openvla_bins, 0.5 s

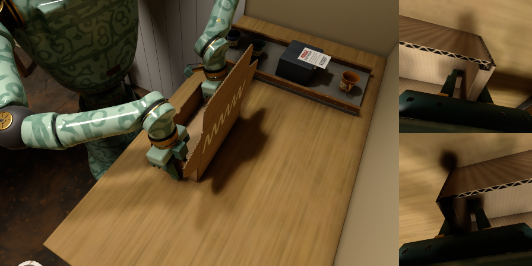R -55 97 736, 20 67 71, 48 -70 53, 34. L 73 -84 868, 20 67 71, 50 -70 52, 34. Base. Camera 669, 0 -59 -81

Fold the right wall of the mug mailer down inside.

128 109 102 128 129 129 78 129 104 95 128 128 128 79 128 128 128
